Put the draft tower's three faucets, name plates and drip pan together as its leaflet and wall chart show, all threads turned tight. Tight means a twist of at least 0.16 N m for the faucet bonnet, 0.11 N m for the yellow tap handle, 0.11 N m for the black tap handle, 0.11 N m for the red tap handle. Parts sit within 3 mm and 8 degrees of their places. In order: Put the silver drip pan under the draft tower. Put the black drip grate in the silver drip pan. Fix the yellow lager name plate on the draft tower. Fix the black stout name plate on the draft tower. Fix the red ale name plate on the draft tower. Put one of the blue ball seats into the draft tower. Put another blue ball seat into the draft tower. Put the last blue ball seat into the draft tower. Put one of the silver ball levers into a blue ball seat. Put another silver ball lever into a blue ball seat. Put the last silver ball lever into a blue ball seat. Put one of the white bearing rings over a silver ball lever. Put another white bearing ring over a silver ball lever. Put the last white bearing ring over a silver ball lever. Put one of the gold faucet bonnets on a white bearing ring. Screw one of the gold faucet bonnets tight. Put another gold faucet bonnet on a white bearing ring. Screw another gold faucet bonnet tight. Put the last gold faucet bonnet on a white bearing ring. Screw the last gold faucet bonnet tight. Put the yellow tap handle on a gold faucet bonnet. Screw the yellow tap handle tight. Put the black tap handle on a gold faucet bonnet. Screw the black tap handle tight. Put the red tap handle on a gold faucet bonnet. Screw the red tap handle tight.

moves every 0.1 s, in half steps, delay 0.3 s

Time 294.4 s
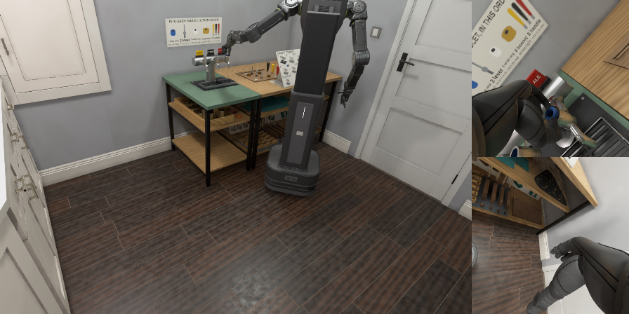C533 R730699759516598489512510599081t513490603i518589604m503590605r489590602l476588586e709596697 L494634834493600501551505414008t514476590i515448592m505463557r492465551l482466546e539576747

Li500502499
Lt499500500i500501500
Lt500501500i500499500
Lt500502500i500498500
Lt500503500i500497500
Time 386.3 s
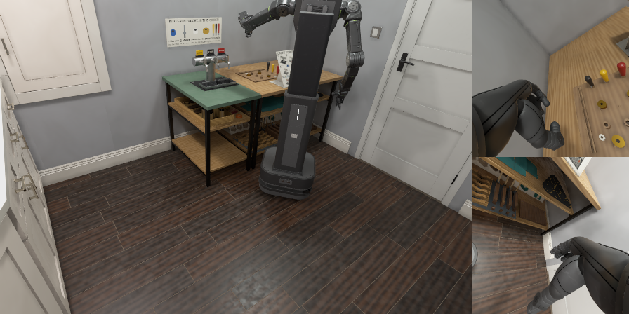C533 R717699748516598488512510599081t513490603i518589604m503590605r489590602l476588586e696596686 L540607895501600502452502412019t513482591i514438592m505463562r491466555l482467550e535568802

hold
hold
hold
hold
R501506498e500506500 L501504498e502506501
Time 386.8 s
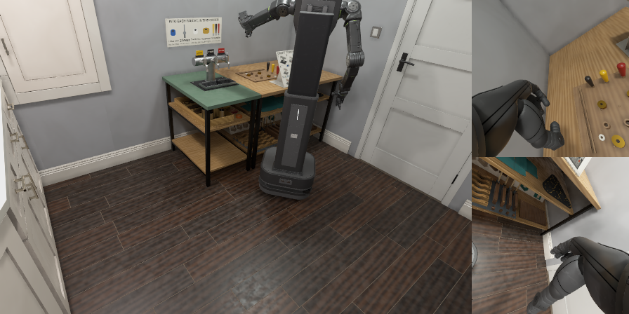C533 R717699748516598488512510599081t513490603i518589604m503590605r489590602l476588586e696596686 L540606895501600502452502412019t513482591i514438592m505463562r491466555l482467550e534568801

R501514498e500514500 L501512498e502516501
R501526498e500526500 L501524498e500528500
R501536498e499538497 L502534497e500538500
R501548498e500548500 L502546497e500548500
R501558498e500554504 L502556497e500554500
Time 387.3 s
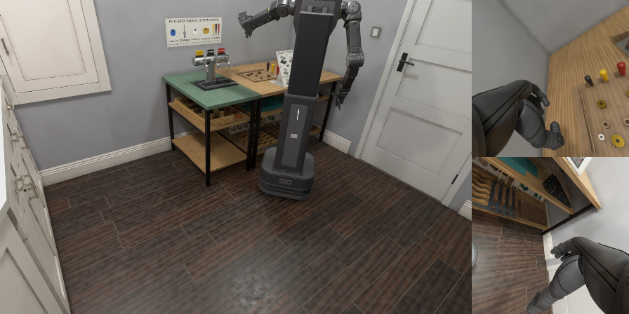C533 R717701748516598488512510599081t513490603i518589604m503590605r489590602l476588586e696597686 L540608895501600502452502412019t513482591i514438592m505463562r491466555l482467550e534569801

R501566498e499558509 L501562498e503556499
R501562498e498556506 L501560498e502556501
R501556498e499554502 L501554498e502554501
R501552498e500552500 L502550497e500554500
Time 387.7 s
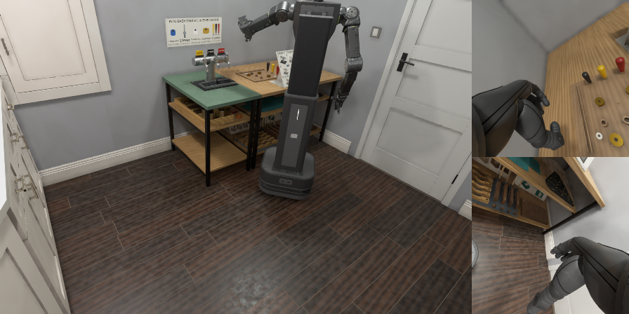C533 R717709748516598489512510599081t513490603i518589604m503590605r489590602l476588586e696604686 L540616895501600502452502412019t513482591i514438592m505463562r491466555l482467550e534576801

R501550498e501550498 L502548497e500552500
R501552498e500552500 L502550497e500552500
R501550498e501552498 L501548498e500550500
R501552498e500552500 L501550498e500552500
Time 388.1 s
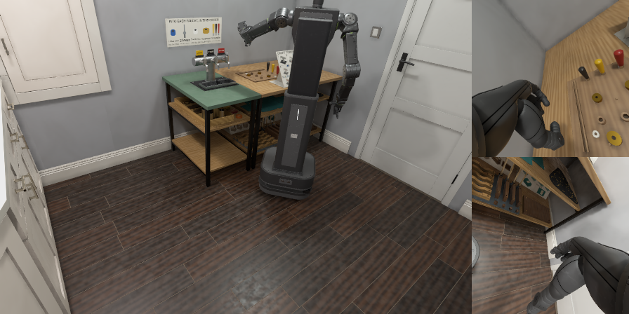C533 R717719748516598488512510599081t513490603i518589604m503590605r489590602l476588586e696614687 L540626895501600502452502412019t513482591i514438592m505463562r491466555l482467550e535586801

R501552498e500552500 L501548498e500552500
R501550498e501552498 L502548497e500552500
R501552498e500552500 L502550497e500552500
R501550498e500552500 L502548497e500550500
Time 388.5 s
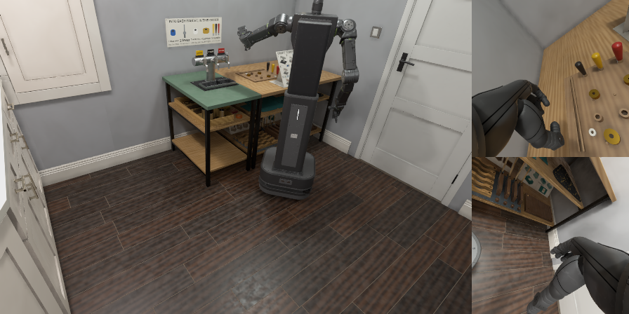C533 R717728748516598488512510599081t513490603i518589604m503590605r489590602l476588586e696622687 L540635895501600502452502412019t513482591i514438592m505463562r491466555l482467550e535594801

R501552498e499552502 L501550498e500550500
R500550500e500550500 L501546498e500550500
R500550500e500550500 L501546498e500550500
R501550498e501550498 L501546498e500550500
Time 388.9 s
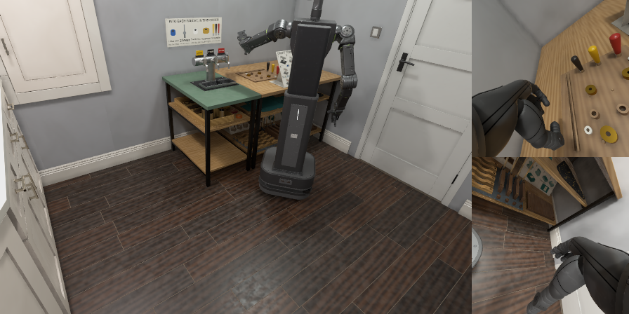C533 R717737748516598488512510599081t513490603i518589604m503590605r489590602l476588586e696631687 L540644895501600502452502412019t513482591i514438592m505463562r491466555l482467550e535603801

R501552498e500552500 L502550497e500552500
R501552498e500552500 L501550498e500552500
R501552498e500552500 L501550498e500552500
R501550498e500552500 L501550498e500552500
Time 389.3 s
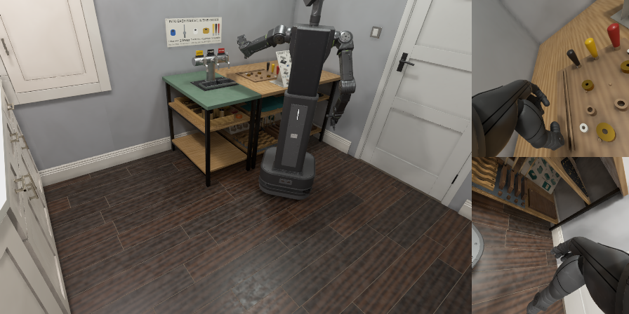C533 R717746748516598488512510599081t513490603i518589604m503590605r489590602l476588586e696642687 L540653895501600502452502412019t513482591i514438592m505463562r491466555l482467550e535614801

R501550498e499550497 L502548497e500552500
R501544498e500548493 L502542497e498550499
R500534500e501542491 L501532498e497542501
R501522498e501528491 L501518498e497528501
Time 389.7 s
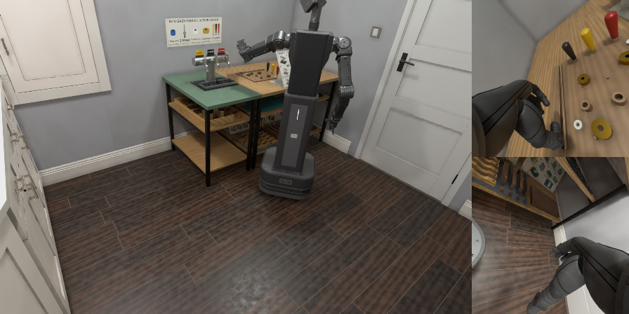C533 R717755748516598488512510599081t513490603i518589604m503590605r490590602l476588586e696651687 L540662895501600502452502412019t513482591i514438592m505463562r491466555l482467550e535623801

L501508498
hold
hold
R500502500 L504518500
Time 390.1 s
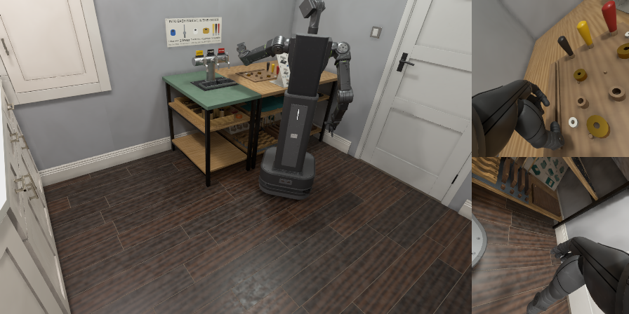C533 R717759748516598488512510599081t513490603i518589604m503590605r489590602l476588586e696656686 L540666895501600502452502412019t513482591i514438592m505463562r491466555l482467550e534628801

L505536503
L506552506501502498500
L506554506
L504550505
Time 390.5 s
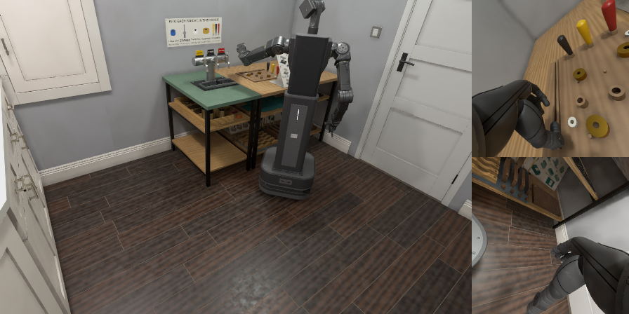C533 R717760748516598488512510599081t513490603i518589604m503590605r489590602l476588586e696656686 L540668895501600502452502412019t513482591i514438592m505463562r491466555l482467550e534629801

L505540503
L504524500
L503512499
hold
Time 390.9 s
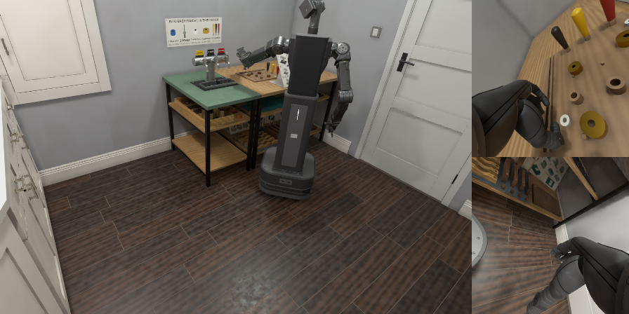C533 R717760748516598488512510599081t513490603i518589604m503590605r489590602l476588586e696656686 L541677896502600502451503413019t513482591i514438592m505463562r491466555l482467550e538632803

hold
hold
L501508498
L501520498501500503500
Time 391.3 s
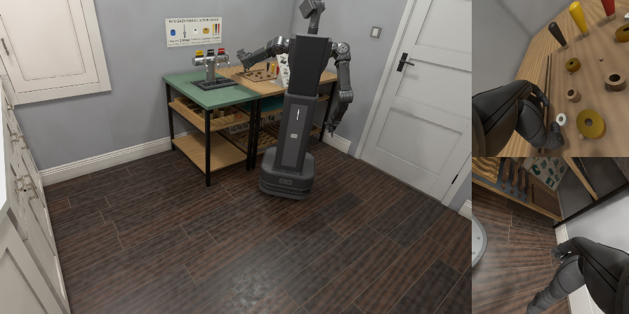C533 R717760748516598488512510599081t513490603i518589604m503590605r489590602l476588586e696656686 L541680896502600502451503413019t513482591i514438592m505463562r491466555l482467550e539633804

L501528498
L501530498
L501526498
L501520498
L501512498
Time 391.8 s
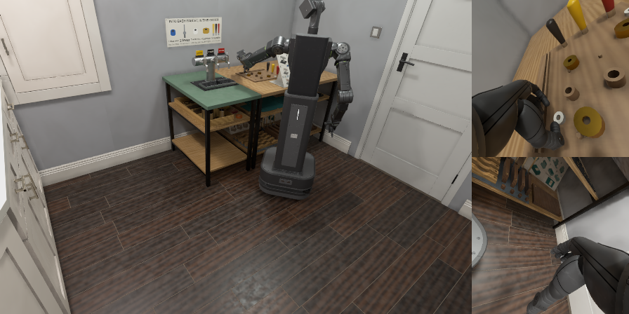C533 R717760748516598488512510599081t513490603i518589604m503590605r489590602l476588586e696656686 L541683896501600503451503413019t513482591i514438592m505463562r491466555l482467550e540633804

L501506498
L501502498
hold
hold
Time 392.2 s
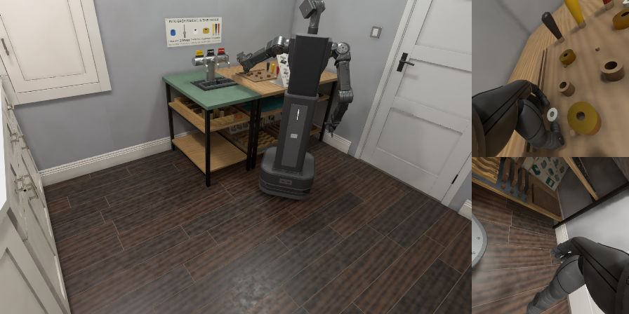C533 R717760748516598488512510599081t513490603i518589604m503590605r489590602l476588586e696656686 L541687896501600503451503413019t513482591i514438592m505463562r491466555l482467550e542634804

hold
Lt501495500i500505500
L501500498
Li501505500
Li501506500
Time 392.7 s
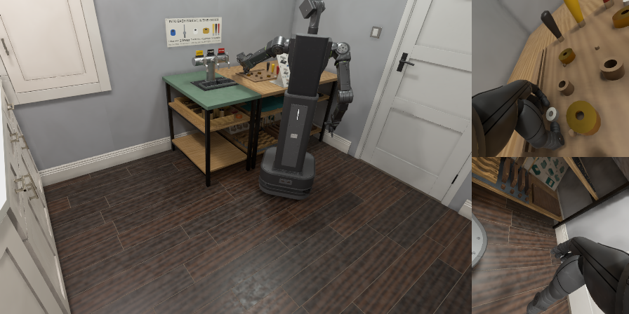C533 R717760748516598488512510599081t513490603i518589604m503590605r489590602l476588586e696656686 L541687896501600503451503413018t513482591i514439592m505463562r491466555l482467550e542634805

hold
Lt500498500i500505500
Lt500500499i500502499
Lt500498498i500503497m500500499r500500499l501500499
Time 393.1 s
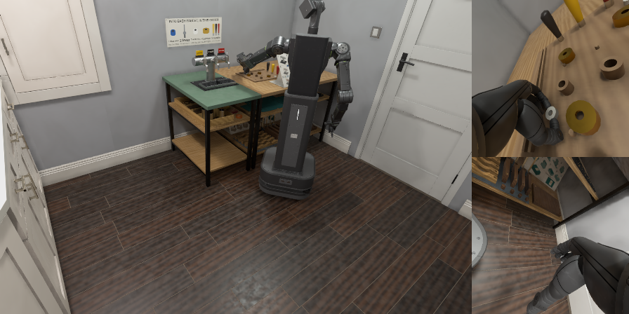C533 R717760748516598488512510599081t513490603i518589604m503590605r489590602l476588586e696656686 L541688897501600503451503413010t514477591i515446592m505463562r491466555l482467550e542635805

Lt500495497i501506496m500500497r500500497l501500498
hold
Lt501494498i501506498m500500497l501500498
Li501507498m500500497r500500498l501500498
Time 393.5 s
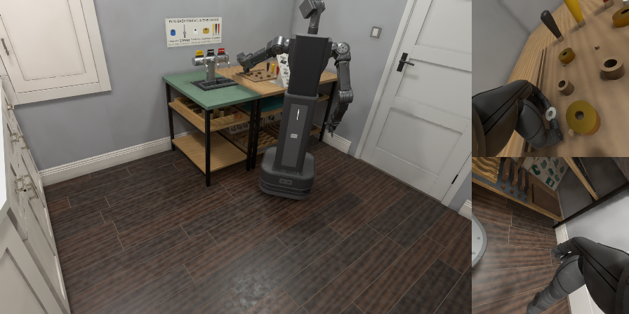C533 R717760748516598488512510599081t513490603i518589604m503590605r489590602l476588586e696656686 L541688897501600503451503413009t514477590i515448591m505463561r491466555l482467549e542635805

Lr500500498
Lm500500497r500500498l500500498
hold
Lm500500498r500500498l500500498
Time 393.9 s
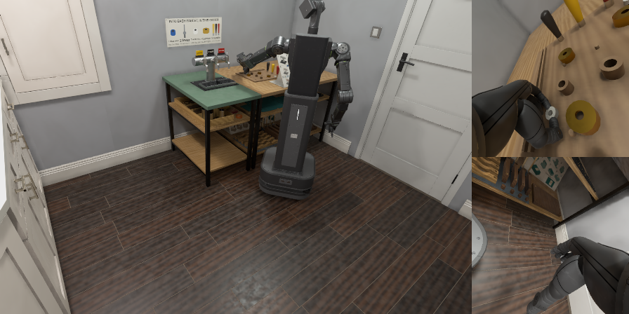C533 R717760748516598488512510599081t513490603i518589604m503590605r489590602l476588586e696656686 L541688897501600503451503413008t515476590i515448592m505463557r492466552l483467547e542635805

Lm500500498r500500498
hold
L501494498
L501488498m500499499r500499499l500499499
L501482498
L501476498
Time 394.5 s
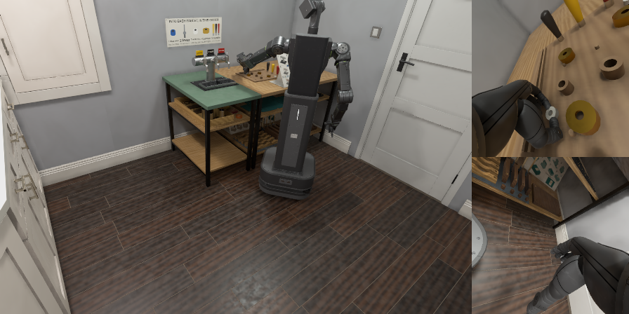C533 R717760748516598488512510599081t513490603i518589604m503590605r489590602l476588586e696656686 L541688897501600503451503413008t515476590i515448592m505463554r492467549l482467544e542635805

L501470498
L499468497
L499474497t500495498r500499499l500499499
L502484497
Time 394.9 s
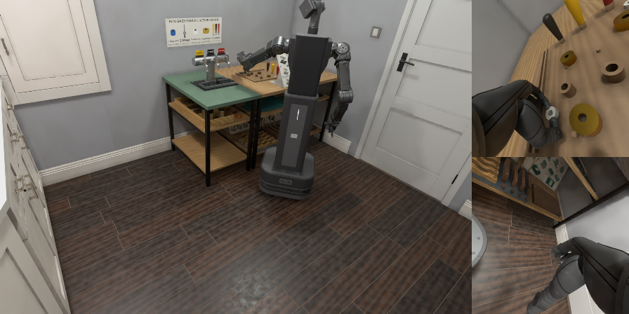C533 R717760748516598488512510599081t513490603i518589604m503590605r489590602l476588586e696656686 L541685897501600503451503413008t515476590i515448592m505462553r492466548l482466543e541634804

hold
hold
hold
L501496498
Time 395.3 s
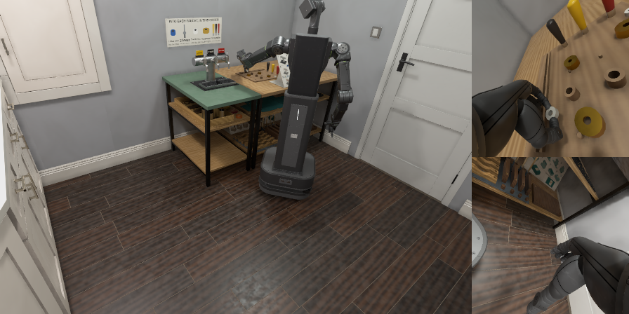C533 R717760748516598488512510599081t513490603i518589604m503590605r489590602l476588586e696656686 L541681896501600503451503413008t515476590i515448592m505462553r492465547l482465543e540633804

R501494498 L501492498
R501486498e500486500 L501484498e500484500
R501474498e502474501 L501472498e500472500
R501464498e501460503 L499460497e500458500
R501452498e500452500 L499450497e500452500
R501442498e500446496 L501440498e498446499
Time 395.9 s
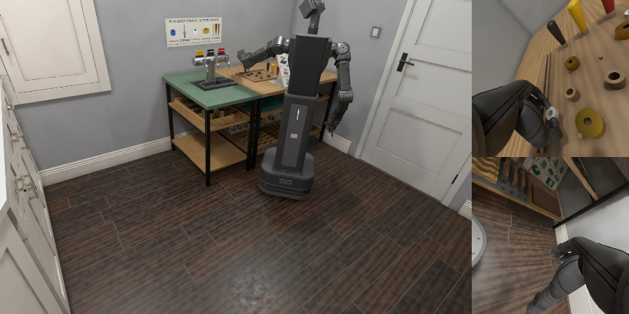C533 R717759748516598488512510599081t513490603i518589604m503590605r490590602l476588586e696656685 L541680896501600503451503413008t515476590i515448592m505462553r492465547l482465542e539633804

R501434498e500442493 L501432498e496444500
R501440498e500444496 L501436498e497444501
R500444500e501446498 L501440498e498446499
R501448498e500448500 L501444498e500448500
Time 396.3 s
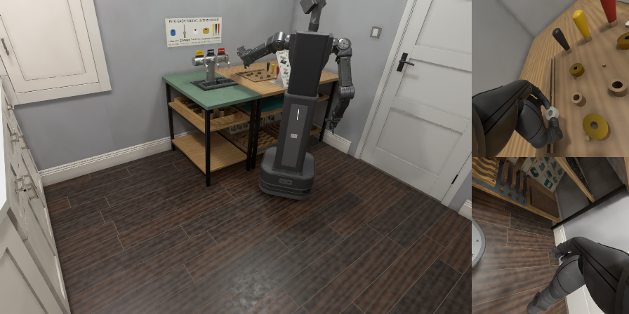C533 R717751748516598488512510599081t513490603i518589604m503590605r490590602l476588586e696648685 L541673896501600503451503413008t515476590i515448592m505462553r492465547l482465542e539625803

R500450500e499448502 L501448498e500450500
R501448498e500448500 L501446498e500448500
R501450498e499448502 L502448497e500448500
R501448498e500446500 L502444497e500448500
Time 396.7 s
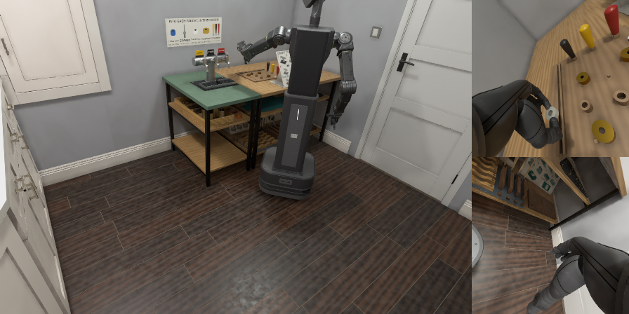C533 R717741748516598488512510599081t513490603i518589604m503590605r489590602l476588586e696639685 L541662896501600503451503413008t515476590i515448592m505462553r492465547l482465542e539616803

R501446498e500446500 L502444497e500446500
R501446498e500446500 L501444498e500446500
R501446498e500446500 L501444498e500446500
R501446498e500446500 L501444498e500446500
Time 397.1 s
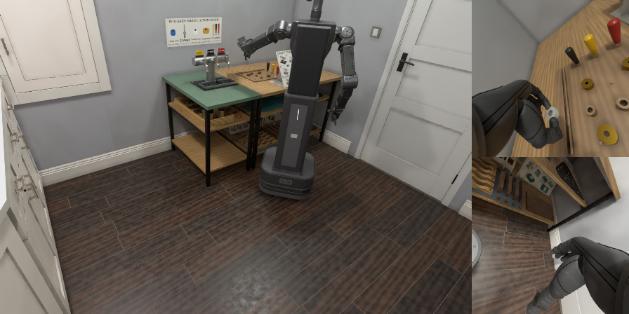C533 R717733748516598488512510599081t513490603i518589604m503590605r489590602l476588586e696630685 L541654896501600503451503413008t515476590i515448592m505462553r492465547l482465542e539607803

R499448497e500448500 L501446498e500448500
R499448497e500448500 L501446498e500448500
R501450498e500448500 L501446498e500448500
R501450498e499448502 L502446497e500448500
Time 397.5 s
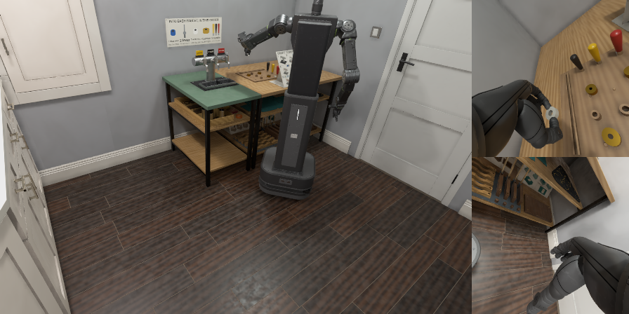C533 R717723748516598488512510599081t513490603i518589604m503590605r489590602l476588586e696621685 L541644896501600503451503413008t515476590i515448592m505462553r492465547l482465542e539598803

R501448498e501448503 L502446497e500448500
R500446500e500446500 L502444497e500446500
R500446500e500446500 L501444498e500446500
R501446498e500448500 L501444498e500448500
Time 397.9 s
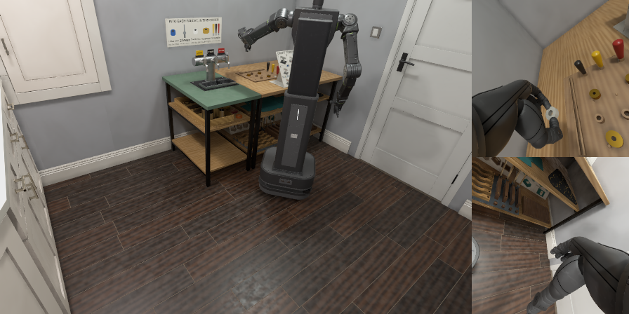C533 R717715748516598488512510599081t513490603i518589604m503590605r489590602l476588586e696612685 L541636897501600503451503413008t515476590i515448592m505462553r492465547l482465542e539589803

R501450498e499450502 L501448498e502450501
R501458498e500454507 L502456497e504452500
R501470498e501462510 L502468497e504460500
R501482498 L501480498
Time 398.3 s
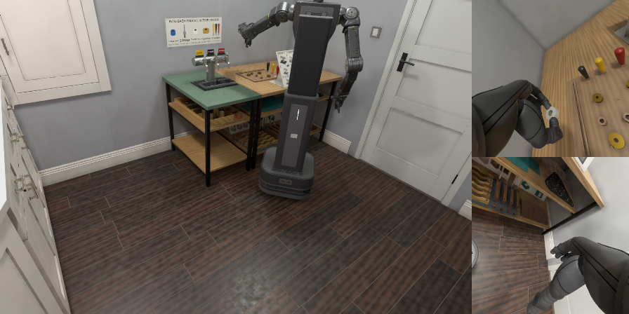C533 R716705748516598488512510599081t513490603i518589604m503590605r489590602l476588586e696603685 L541627897501600503451503413008t515476590i515448592m505462553r492465547l482465542e539580803

L501490498
hold
hold
hold
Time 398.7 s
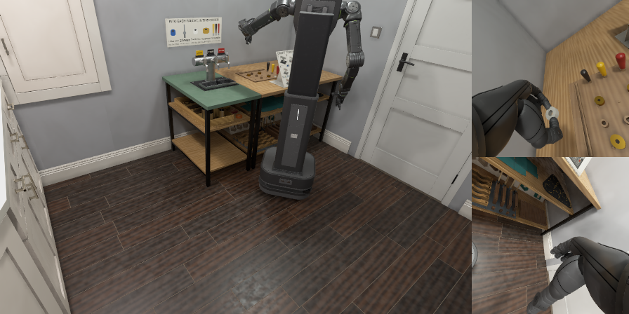C533 R717700748516598488512510599081t513490603i518589604m503590605r489590602l476588586e696596686 L541621896501600503451503413008t515476590i515448592m505462553r492465547l482465542e540573804

L483496478500492500500
L464494456500484500500t499497498i501506497r499499500
L439494428500478500500i501505498
L425492409500476500500t499498499i501504498m500500501l500500501
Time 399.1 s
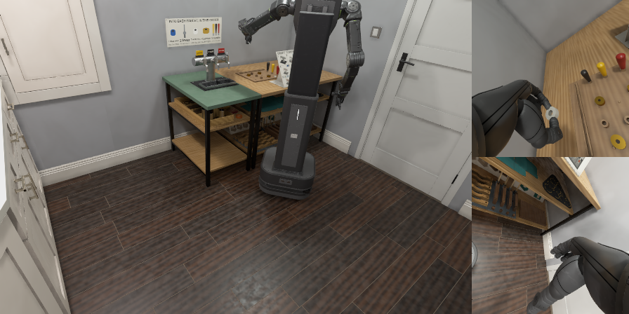C533 R717699748516598488512510599081t513490603i518589604m503590605r489590602l476588586e696596686 L541621896501600503451503413008t515476590i515448592m505462553r492465547l482465542e540572804

L415492398500476500500r500500501
L413492395500476500500t500499499m500501502l501500502
L413492395500476500500r500501502
L413492395500476500500i500504499m500500502l501501501
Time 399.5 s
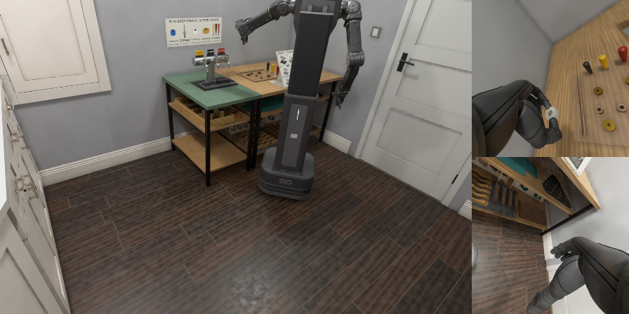C533 R716699748516598488512510599081t513490603i518589604m503590605r489590602l476588586e696596686 L531620885500600503463503407008t514476590i515447592m505462553r491464547l482465543e530573792

L413492395500476500500l500501501
L410494392497474501500m500500501r500500501
L408494391497472501500l500500501
L406494390499470502500
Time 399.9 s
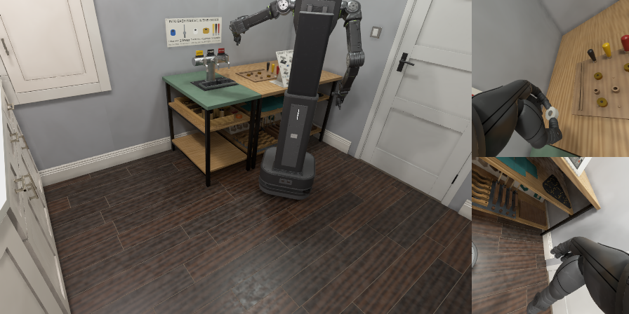C533 R716699748516598488512510599081t513490603i518589604m503590605r489590602l476588586e696596686 L516619867500600504476504403008t514476590i515447592m505463555r491465549l482466545e519567773

L406496390499466502500m500500501
L405498389499464502500t500499499
L406500390499460502500
L409500394499458502500
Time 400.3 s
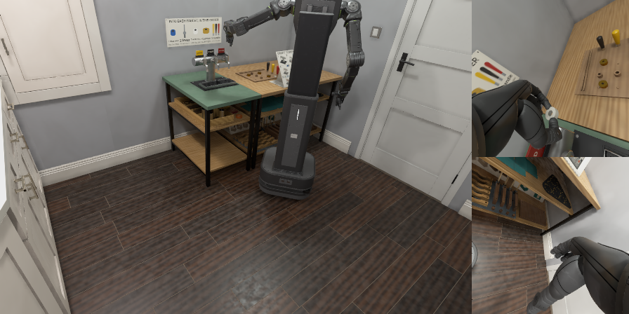C533 R716699748516598489512510599081t513490603i518589604m503590605r489590602l476588586e696596686 L499618847499600504495504400008t514476590i515447592m505463556r491465550l482466546e518569752

L418502402497454501500
L429504414497454501500
L443504433497456501500
L459506450499460502500e511500469
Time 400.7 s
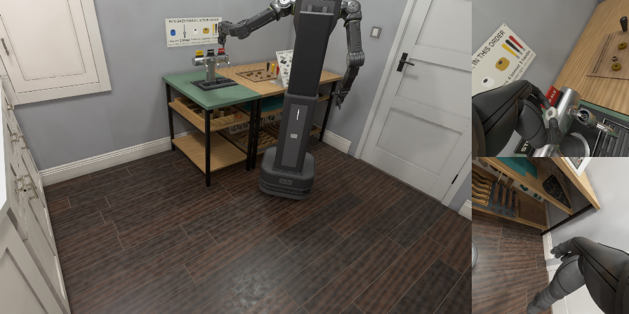C533 R716699748516598489512510599081t513490603i518589604m503590605r489590602l476588586e696596686 L485618831498600504515504401008t514476590i515447592m505463557r491465550l482466546e520570742

L472506466499466502500e508502479
L483506478499472502500
L491504487499478502500
L495506492499482502500
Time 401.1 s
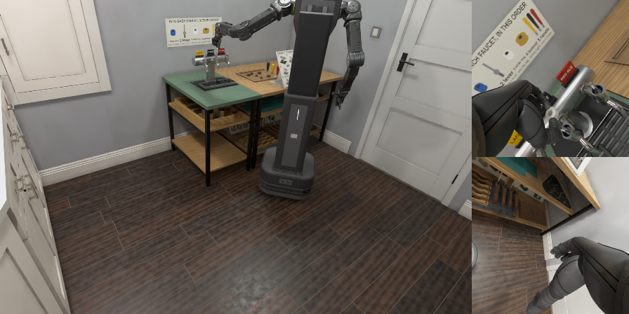C533 R716699748516598489512510599081t513490603i518589604m503590605r490590602l476588586e696596686 L476619820498600503539503408008t514476590i515447592m505463557r491465550l482466546e523571735

hold
hold
hold
hold
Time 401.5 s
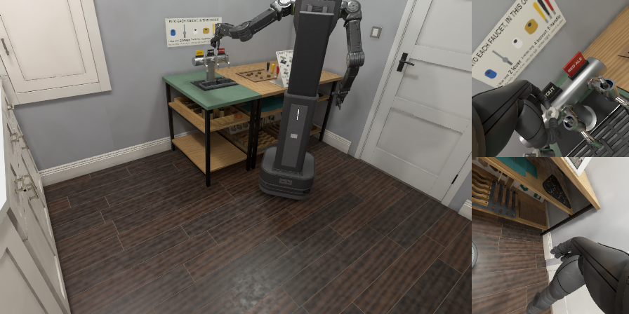C533 R716699748516598489512510599081t513490603i518589604m503590605r489590602l476588586e696596686 L474620818497600502550503414008t514476590i515447592m505463557r491465550l482466546e524572733

hold
hold
L503498502
Lt501500500i501504498
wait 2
L503514502
L505528503501500498500
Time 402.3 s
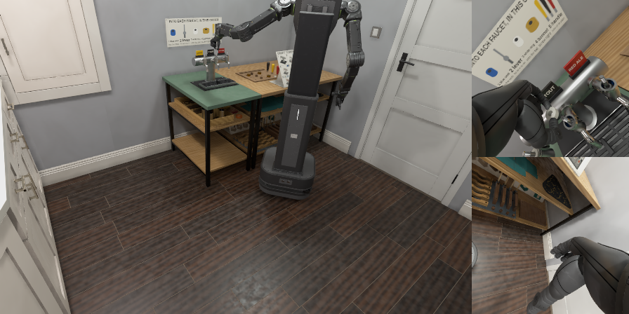C533 R716699748516598489512510599081t513490603i518589604m503590605r489590602l476588586e696596686 L473620818497600502551503414009t514477590i515448592m505463557r491465550l482466546e524572733

L505530503
L503524502
L503514502
L503510499
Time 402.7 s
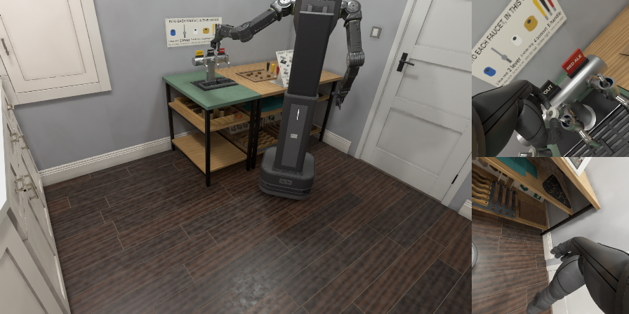C533 R716699748516598489512510599081t513490603i518589604m503590605r489590602l476588586e696596686 L474624818497600502551503414009t515477591i515448592m505463557r491465550l482466546e525574734

L503506499
L503504499
L502504501
L502504501
